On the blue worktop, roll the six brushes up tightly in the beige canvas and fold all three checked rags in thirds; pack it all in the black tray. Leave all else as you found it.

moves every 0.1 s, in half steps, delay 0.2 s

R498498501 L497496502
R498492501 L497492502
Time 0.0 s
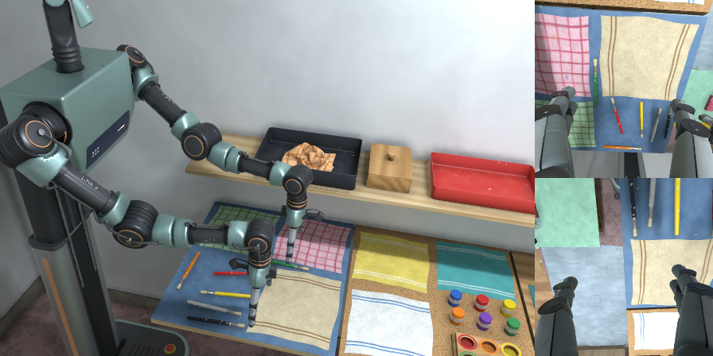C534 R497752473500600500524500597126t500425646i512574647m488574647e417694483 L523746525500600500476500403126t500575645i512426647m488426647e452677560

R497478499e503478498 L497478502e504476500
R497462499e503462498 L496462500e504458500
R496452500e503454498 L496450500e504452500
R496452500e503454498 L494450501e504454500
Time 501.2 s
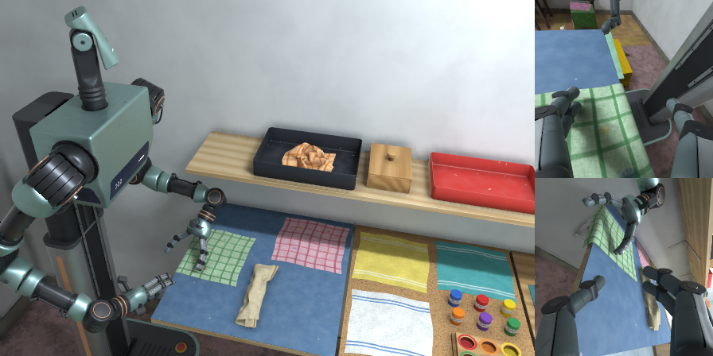C534 R423779510562527574551415487052t500465646i512534646m488534646e323719480 L430790551454560435415493552120t500569646i512432646m488432647e383736607

L488502475498500504500m500502501
L491502480
L493502488m500501501
hold
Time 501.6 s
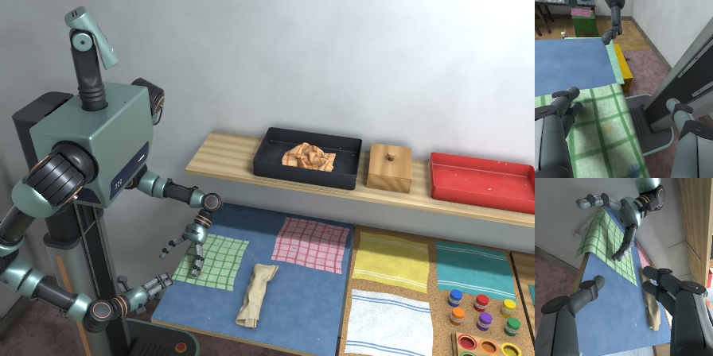C534 R423779510562527574551415487052t500465646i512534646m488534646e323719480 L428790545453558433415493552120t500569646i512432646m488433647e381736602

hold
Lm500501500
hold
hold
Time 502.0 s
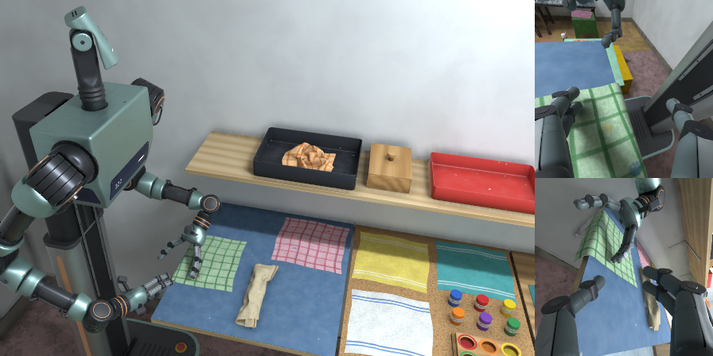C534 R423779510562527574551415487052t500465646i512534646m488534646e323719480 L427790544454558433415493552120t500569646i512432646m488433647e380736601

hold
Lm500501500
hold
hold
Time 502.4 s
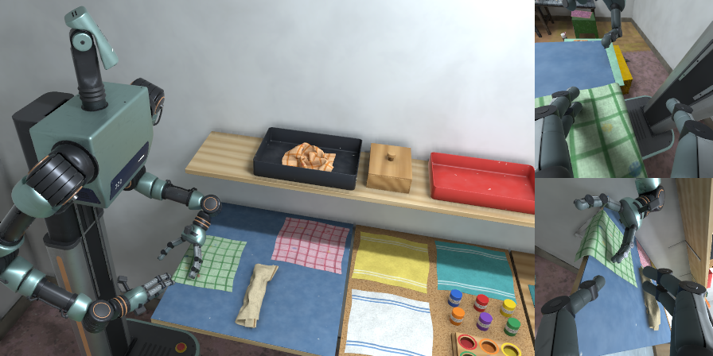C534 R423779510562527574551415487052t500465646i512534646m488534646e323719480 L427790544453558433415493552120t500569646i512432646m488432647e380736601

hold
Lm500500501
hold
hold
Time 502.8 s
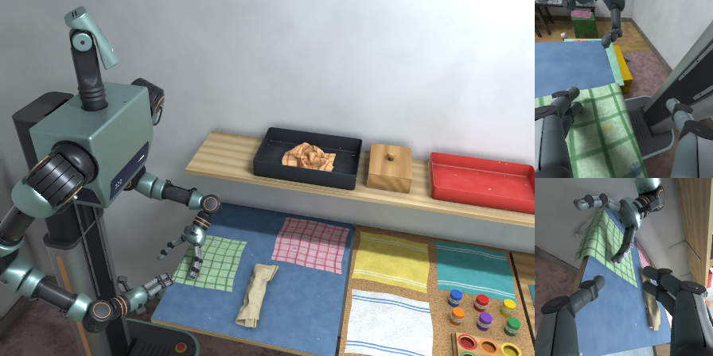C534 R423779510562527574551415487052t500465646i512534646m488534646e323719480 L427790544453558433415493553120t500569646i512432646m488432647e380736601

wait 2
L501492502
L505482509504500500500
L521478532506502499500m500500499
L534482554508502498500
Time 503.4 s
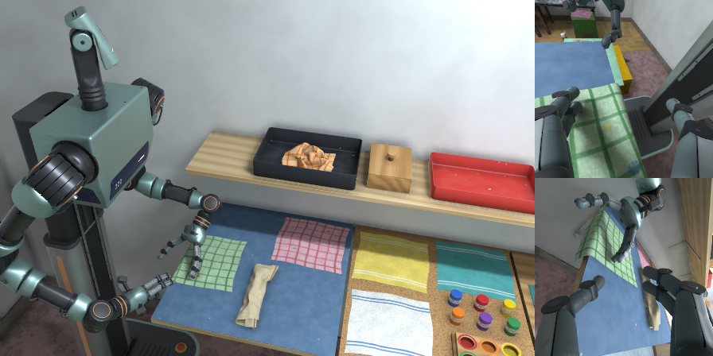C534 R423779510562526574551415487052t500465646i512534646m488534646e323719480 L428788545454559434415492552120t500569646i512432646m488432647e380735602

L543494565507500496500
L540508560507500496500
L527514538
L510516513
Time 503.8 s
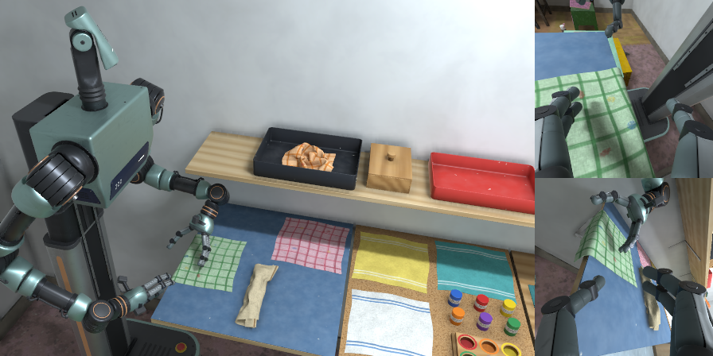C534 R423779510562527574551415487052t500465646i512534646m488534646e323719480 L436787557455563437415491553120t500569646i512432646m488432646e387735615

L501514502
L499508498
L499504494
L496502486498500501500
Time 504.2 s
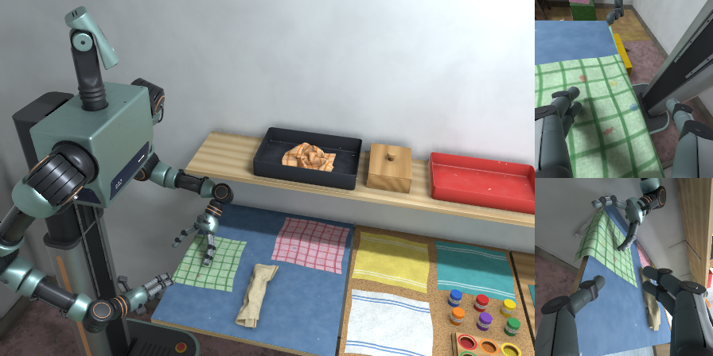C534 R423779510562527574551415487052t500465646i512534646m488534646e323719480 L437790559455564438415492553120t500569646i512432646m488432646e389735616

L495502475498500504500
L492502466498500504500m500500501
L490502459496500505500m500500501
L491502457496500505500
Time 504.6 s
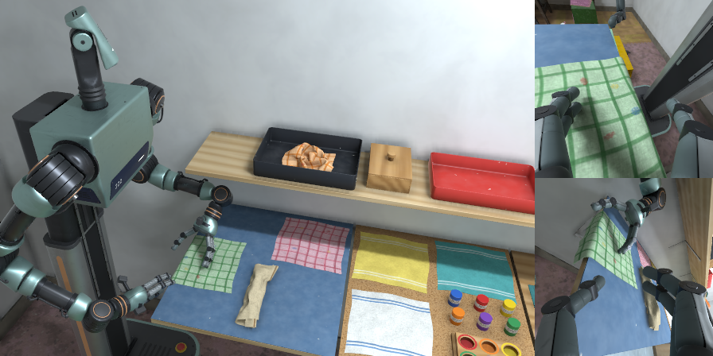C534 R423779510562527574551415487052t500465646i512534646m488534646e323719480 L436790554455562436415492552121t500569646i512432646m488432646e388736612

L491502457496500505500
L488502456496500505500
L489502458496500505500
L490502459496500505500m500502501
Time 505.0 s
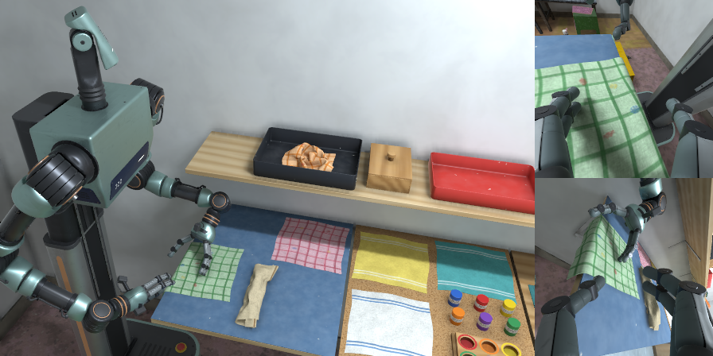C534 R423779510562527574551415487052t500465646i512534646m488534646e323719480 L435790545454559433415493552121t500569646i512432646m488431646e387737603

L492500466496500505500
L492500470
L494500478499500505500
L496502486
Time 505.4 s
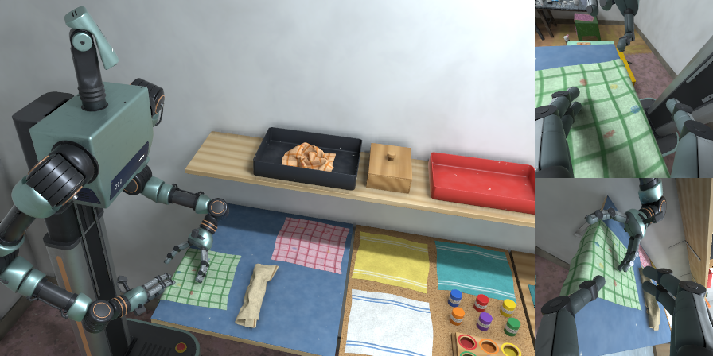C534 R423779510562527574551415487052t500465646i512534646m488534646e323719480 L433790538453555431415493552120t500569646i512432646m488432647e386737596

L498502492
hold
Lm500501500
hold
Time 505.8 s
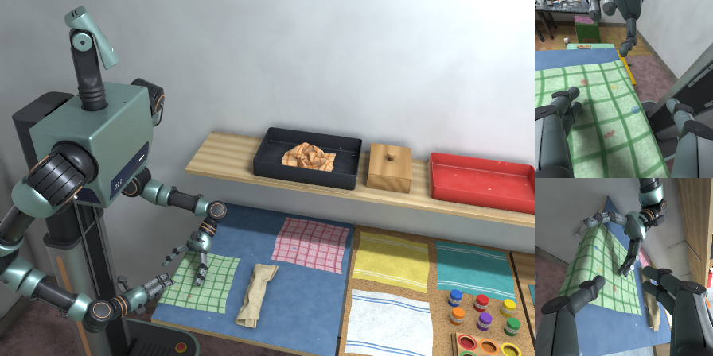C534 R423779510562527574551415487052t500465646i512534646m488534646e323719480 L433790536452554431415492552120t500569646i512432646m488432647e386737594

R498500501 L498500501500500500500t500498500i500502500m500503500
R489500502498500497500 L496492505496500493500t500495501i500504501m500503501
R480500505498500492500 L494482510492498486500t500490502i500508502m500507502
R474500508497500490500 L492478514488496484500t500485502i500512502m500510502
R474502508498500492500 L491480517486494480500t500501499i500501499m500500499
R474504508499500491500 L491484521486494476500t500503498i500500498m500500498
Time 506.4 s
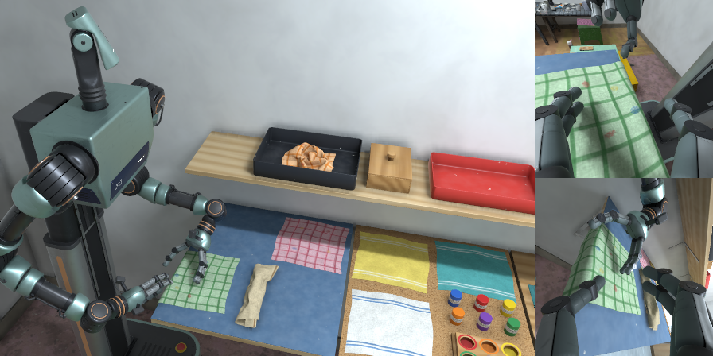C534 R420780511563525573548413488052t500465646i512534646m488534646e321717481 L432788537457555428414500551109t500563647i512437648m488437648e381736598

R478504506498500489500 L491488524486494476500t500505499i500498499m500497499
R480504505498500492500 L491492528485494474500t500494501i500505501m500504501
R480506505498500492500 L491494533484494472500t500495500i500505500m500504500
R482506506497500490500 L489498537483494471500t500496499m500503499
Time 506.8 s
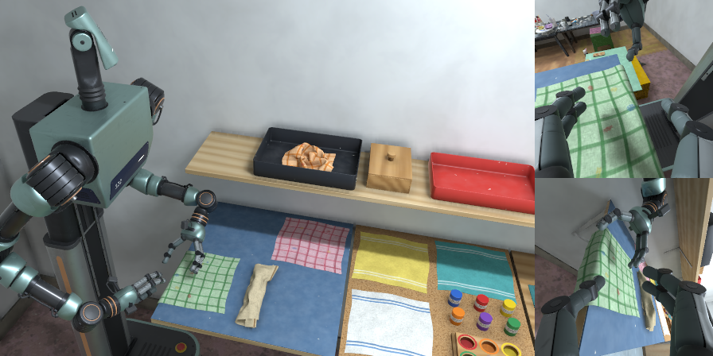C534 R415780512565522573542410490052t500465646i512534646m488534646e319715482 L430785542470553421414521547107t500563646i512439647m488438647e373732609

R484506505497500490500 L488502539483494471500i500502499m500501499
R486508504498498492500 L490506538483494471500t500499499i500503499m500503499
R489508502499500491500 L491508536484494468500t500498500i500504500m500504500
R494508501499500491500 L490510534484494468500t500497500i500504500m500504500
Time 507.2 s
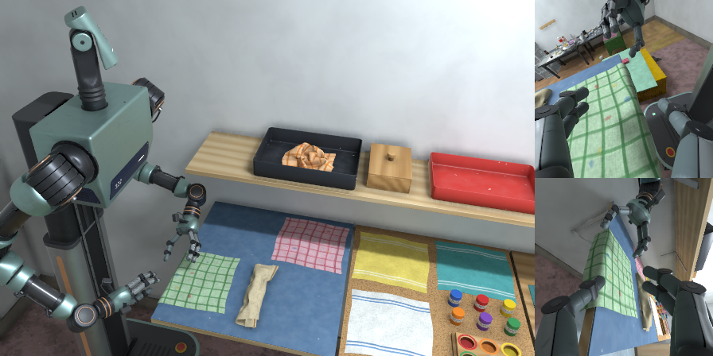C534 R411782513566519573536407491052t500465646i512534646m488534646e318714483 L428784549485548414420545539097t500557646i512445647m488442647e367725623

R494508501498500492500 L490510531485494470500t500497500i500506500m500505500
R496510500498500492500 L491512528487494470500t500497500m500505500
R497510499498500492500 L490512527486492469500t500493500i500505500m500505500
R500510500497500490500 L489514525486492469500t500497500i500504500m500505500
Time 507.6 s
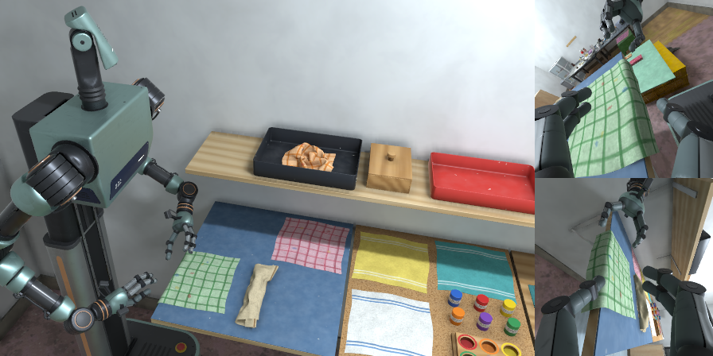C534 R409784514567515573530405493052t500465646i512534646m488534646e319716483 L426786557499539408431566529089t500555646i512450646m488447647e364719631

R498512501497500490500 L489518525487494466500t500494500i500505500m500505500
R498514501498500492500 L488520523488494468500t500493500i500505500m500505500
R498514501498500492500 L490522522488494468500t500494500i500505500m500505500
R500516500498500492500 L492522518491494468500t500498500i500504500m500505500
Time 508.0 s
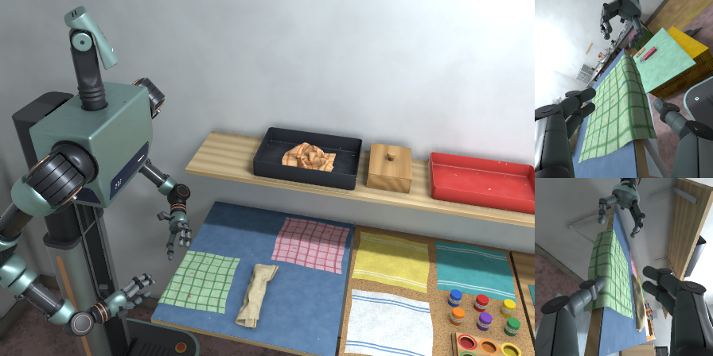C534 R409786514568512572523403495052t500465646i512534646m488534646e321718484 L424790562512528405448584518078t500549646i512455646m488453647e363717632

R500516500499500491500 L493522516491494468500t500496500i500505500m500505500
R500518500499500491500 L492520514492496470500t500498500m500505500
R500518500498500492500 L494518510492496474500t500496500i500504500m500505500
R500518500498500492500 L494518506494496478500t500495500m500504500
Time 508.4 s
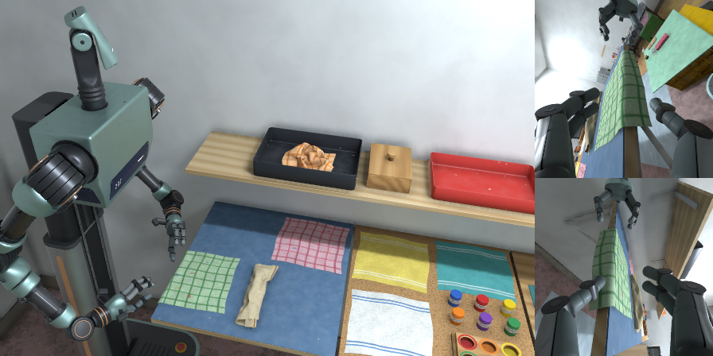C534 R408790514569508572516401496052t500465646i512534646m488534646e325721484 L422794567522517404469594509067t500544646i512460646m488458647e364720629

R500520500498500492500 L496516505495498480500i500503500m500504500
R500522500497498490500 L499516503495500480500t500495500m500503500
R500524500498498492500 L501516502494500482500i500503500m500503500
R503522501498500492500 L503514501495498484500t500497500
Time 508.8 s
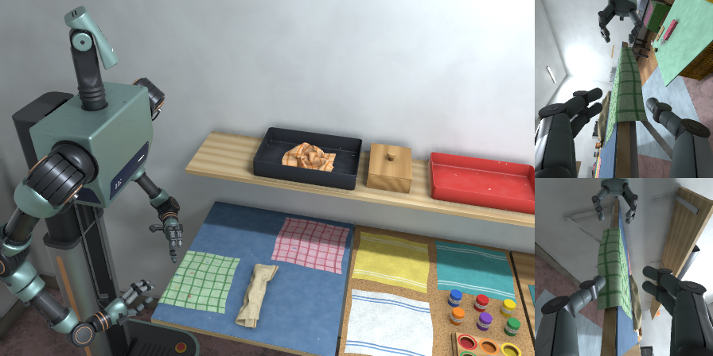C534 R408794514569505572510400497052t500465646i512534646m488534646e329724484 L421798568527508404485599504058t500539646i512464646m488463647e368724625

R503522501498500492500 L503512501496500486500t500494499i500504500m500505500
L502506499498500492500t500499500i500501500m500501500
R500504500499500498500
hold
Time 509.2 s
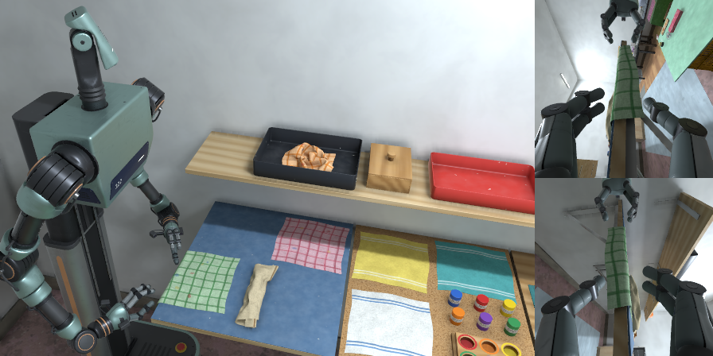C534 R408799514569502572504400499052t500465646i512534646m488534646e334727484 L422801568528502404496600501050t500534645i512467646m488467647e373728623

hold
hold
hold
R502500499
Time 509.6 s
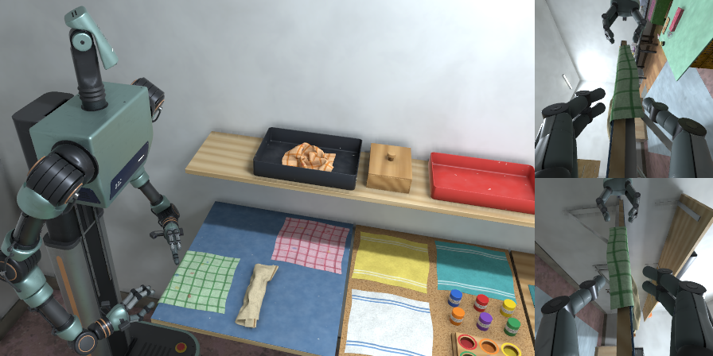C534 R408799514569502572503400499052t500465646i512534646m488534646e334727484 L422801568528501404497600501052t500535646i512466646m488466647e373728623

R503500498 L502500499
hold
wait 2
R509500495 L509506492t500502500i500498500m500498500
R517502490 L517510486t500504500i500496500m500496500
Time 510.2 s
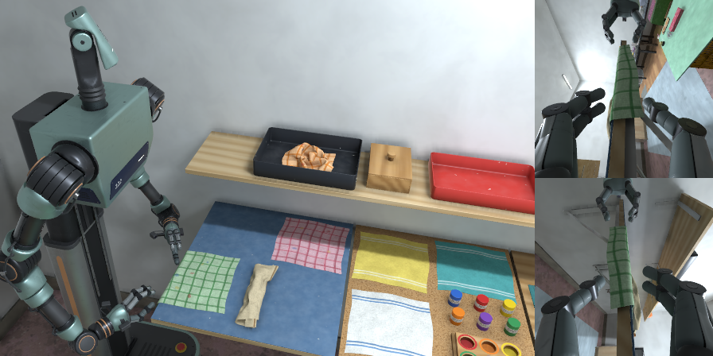C534 R408799514569502572503400499052t500465646i512534646m488534646e334727484 L422801568528501404496600501052t500535646i512466646m488466647e373728623

R524502486 L523508480i500496500
R526502485 L525506479
R526500489 L524502486
R527498491 L526498492
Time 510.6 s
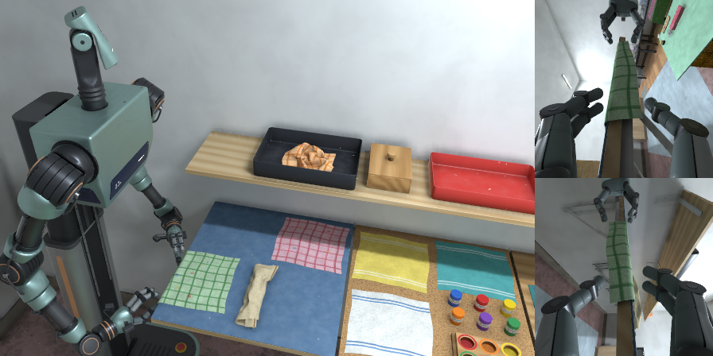C534 R413800512569502572503400499052t500465646i512534646m488534646e337729482 L426803565528501404496600500058t500538646i512463646m488463647e376730620

R522494494 L522494494
R516492495t500501500 L516490495t500499500i500501500m500501500
R508490498t500504499i500497500m500497500 L508484498
R500490500t500504500 L500480500t500496500i500503500m500503500
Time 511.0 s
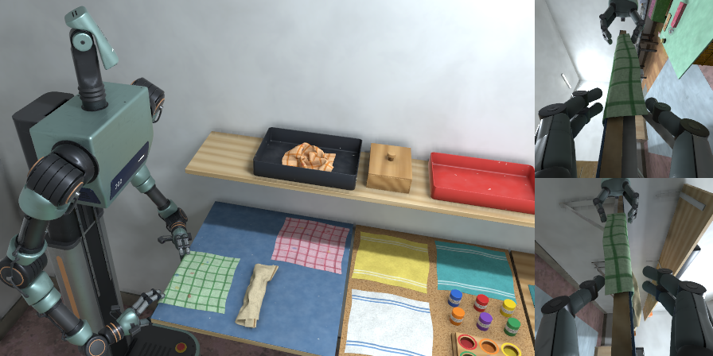C534 R418799510569502572503400499051t500465646i512534646m488534646e338730481 L431802563528501404496600500059t500539646i512463646m488463647e377731619

R494492501t500503500 L494482501t500495500i500503500m500503500
R489494502t500509498i500493499m500493499 L488488503t500497500i500503500m500503500
R488492503t500503500i500498500m500498500 L481490504t500495500i500505500m500505500
R488490503t500507498i500495499m500495499 L478490506t500495500i500505500m500505500
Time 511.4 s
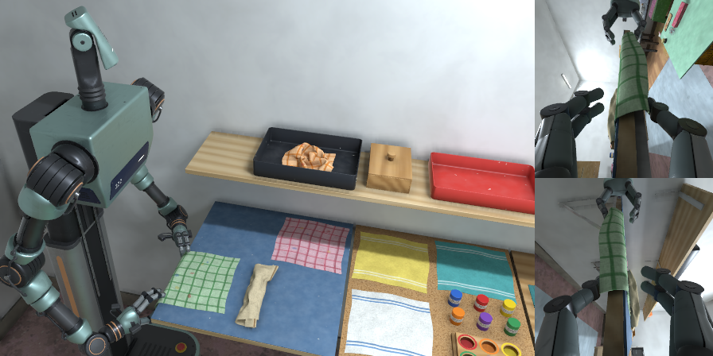C534 R417797511569502572503400499043t500470645i512530646m488530646e336729481 L430798563528502404496600501052t500535646i512465646m488465647e374729621

R492492502t500512498i500492499m500492499 L478488506t500495500i500505500m500505500
R497494502t500510498m500493499 L481484504t500494500i500505500m500505500
R498494501t500510498i500491499m500491499 L484486505i500505500m500505500
R497492499t500506499i500494499 L490490503t500494500i500505500m500505500
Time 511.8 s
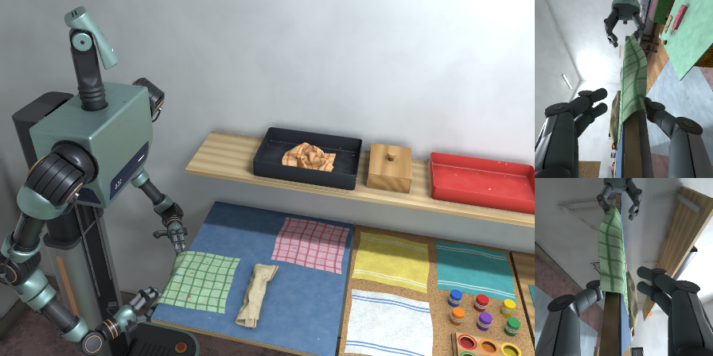C534 R415795511569502572503400499026t500480643i512523645m488523645e334728482 L425796564528502404496600501041t500529646i512471647m488471647e369726623

R497492499t500496502i500502501m500502501 L494492501i500505500m500505500
R500492500t500493503i500503502m500503502 L496492500t500498500i500501500m500501500
R500494500 Lt500494498i500504499m500505499
L500498500t500499500i500502500m500502500
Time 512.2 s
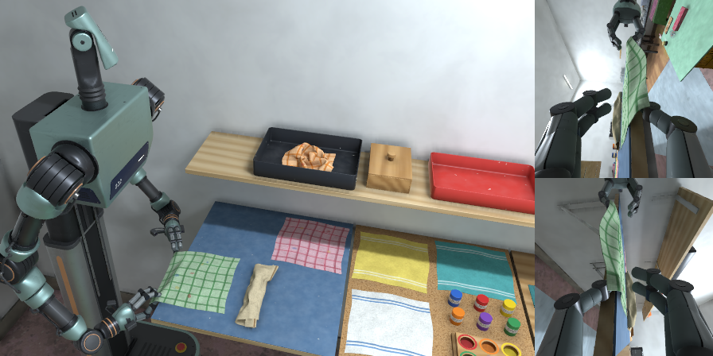C534 R414794511569502572503400499023t500480644i512521646m488521646e333727482 L423794565528501404497600501031t500524646i512476647m488476647e367724624

Lt500496499i500503499m500503499
R502500499 Lt500502500i500501500m500501500
Lt500502500
Li500500501m500500501
hold
Rt500503500i500496500m500496500 Lt500497500i500503500m500504500
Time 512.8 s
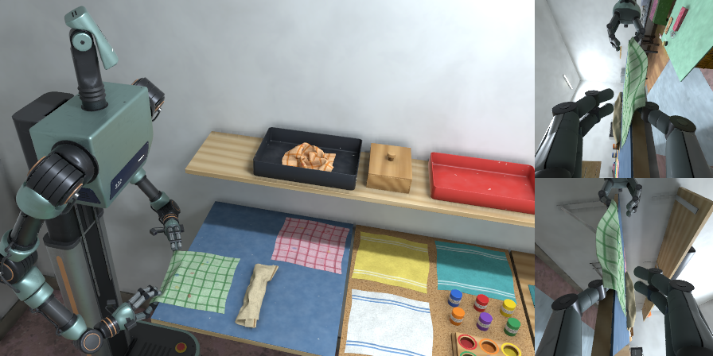C534 R414794511569502572503400499027t500478645i512522647m488522647e332726482 L423794565528501404496600501027t500523645i512478646m488478646e367724624

R500502500t500504499i500496499m500497499 L502502499t500498499i500502499m500502499
R500504500t500503500i500496500m500497500 L500504500t500493498i500505498m500506498
R502504499t500504500i500495500m500495500 L500504500t500496501i500504500m500505500
R502504499i500495500 L500504500t500494501
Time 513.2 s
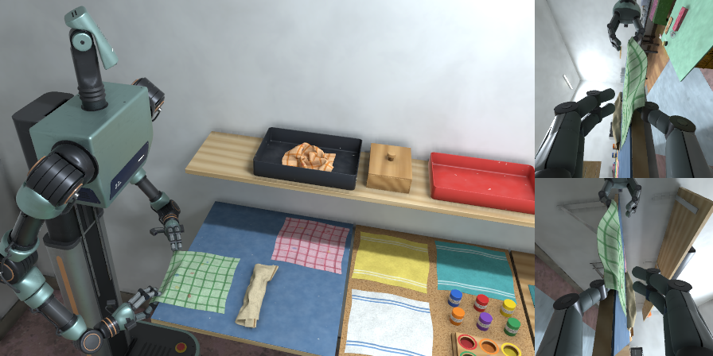C534 R414794511569502572503400499021t500481645i512518646m488519646e333727482 L423794565528501404497600501022t500520644i512481646m488481646e368725624

R500504500t500504500i500495500m500495500 L501504497t500498501i500502501m500503501
R500504500t500504500i500495500m500495500 L501504497t500496500i500504500m500504500
R500504500t500504500i500496500m500495500 Lt500496500i500504500m500505500
Rt500504500i500497500m500496500 L500502500t500496500i500504500
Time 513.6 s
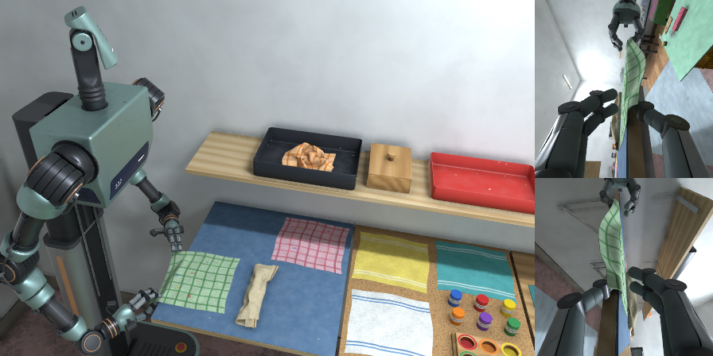C534 R414795511569502572503400499012t500485645i512513647m488514647e334727482 L423795565528501404497600501013t500515645i512484646m488486647e368725623

Rt500502499i500498499m500498499 Li500504500m500503500
Rt500507498i500494498m500494498 Li500501500
Rt500504500i500495500m500495500 Lt500495498i500504499m500505498
R500500500m500497501 Lt500496500i500504500m500505500
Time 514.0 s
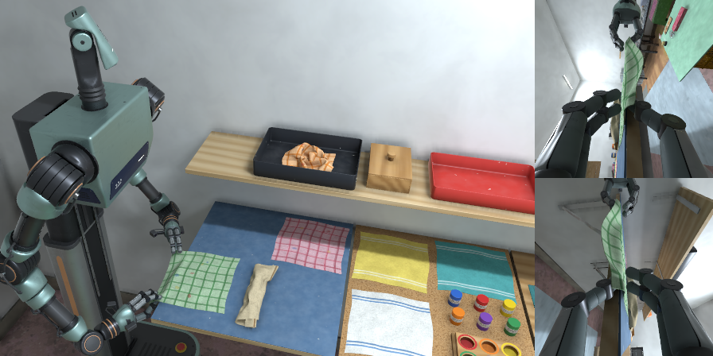C534 R414796511569502572503400499003t500489644i512509646m488509646e334727482 L423796565528501404497600501005t500511645i512488646m488490647e368725623

R500502500t500502501i500497501m500497501 L500500500
Rt500504500i500495500m500495500 Lt500498501i500503501m500503501
Rt500505500i500494500m500494500 L502500499t500497500i500504500m500504500
Rt500506499i500494499m500493499 Lt500496500i500505500m500505500
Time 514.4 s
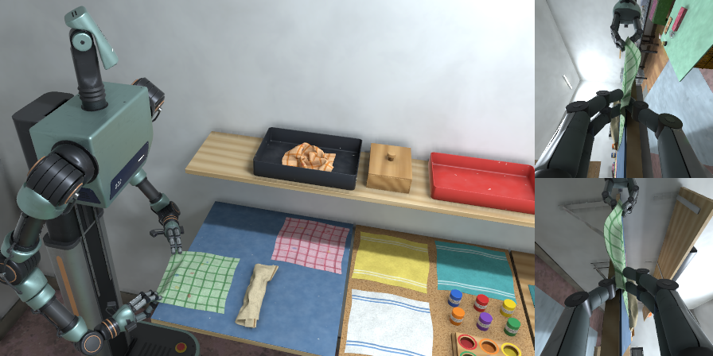C534 R414796511569502572503400499000t500491646i512506647m488507647e334728482 L423796565528501404496600501000t500508645i512492646m488494647e368725623

Rt500508497i500493497m500493497 Lt500495500i500505500m500505500
Rt500515493i500488494m500487494 Li500505500
Rt500520489i500484492m500483491 Lt500496498i500503499m500505498
Rt500520490 Lt500489495i500509496m500511495
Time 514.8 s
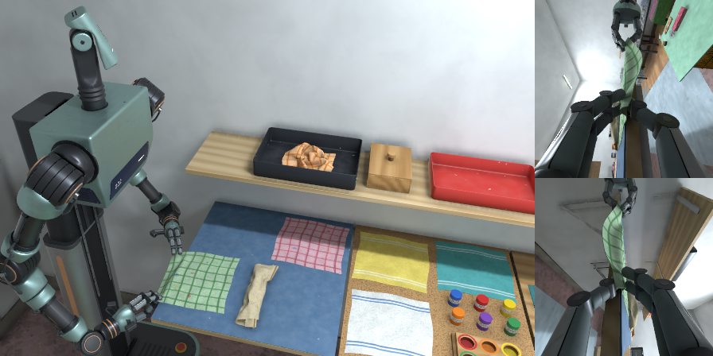C534 R414796511569502572503400499000t500491647i512504648m488507649e334728482 L423796565528501404496600501000t500507647i512495648m488495648e369726623

Lt500483491i500513493m500516492
Lt500481490i500514493m500517492
hold
L500500500
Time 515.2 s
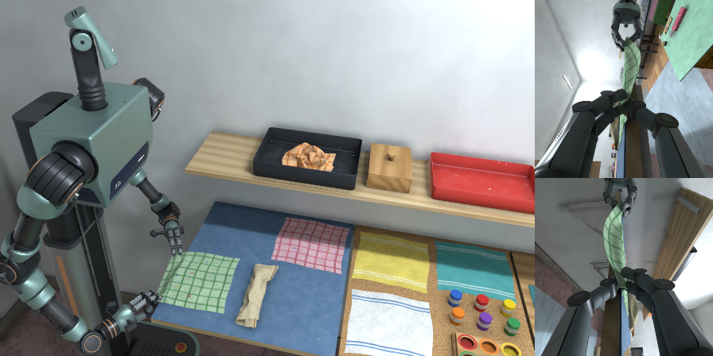C534 R414796511569502572503400499000t500491647i512504648m488507648e334728482 L423796565528501404496600501000t500506646i512496647m488497648e369726623

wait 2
R499500498
R490498494 L493498495
R479496491 L483494491
R474492492 L480492489
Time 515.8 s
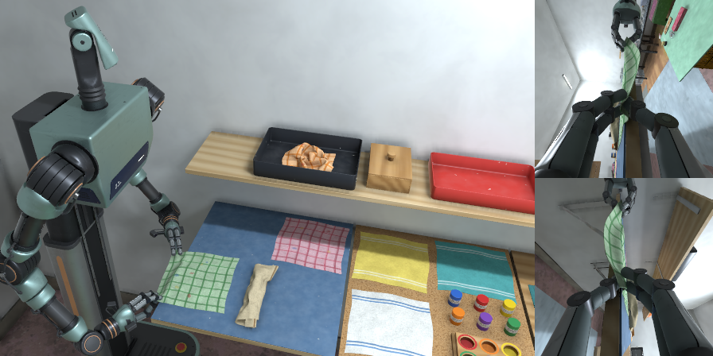C534 R414796511569502572503400499000t500491647i512504648m488507648e334727482 L423796565528501404497600501000t500506646i512496647m488497648e368725623

R474490492 L481490490
R474488492 L482488492
R475486493 L482486492
R475484493 L481484490
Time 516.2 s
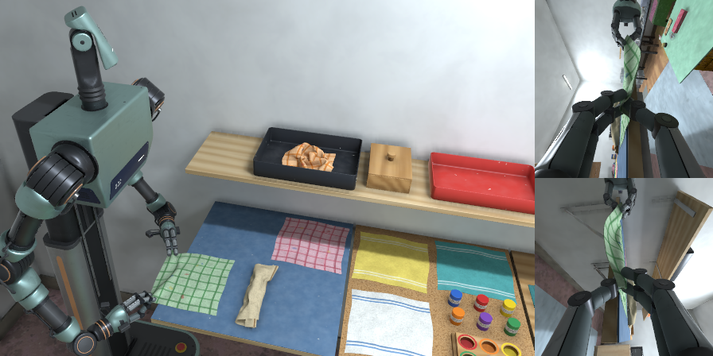C534 R408794509569502572503400499000t500493646i512504648m488503647e329724480 L418794563528502404496600501000t500506646i512496647m488497648e364723622

R474482494 L482482492499502498500
R474478494501498497500 L480478493
R475476493 L480476493
R481472495 L484474493499502498500
